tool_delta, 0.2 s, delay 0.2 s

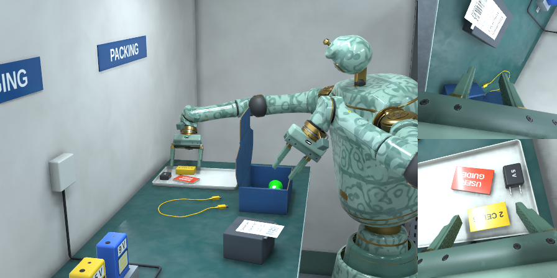R -105 630 1946, -10 82 -57, -99 0 16, 100. L 203 462 1362, -58 82 3, -81 -58 6, 45. Base. Camera 670, 0 26 97, 100 2 0

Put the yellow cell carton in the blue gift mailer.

R490500515500500500500 L500500500 B500500500
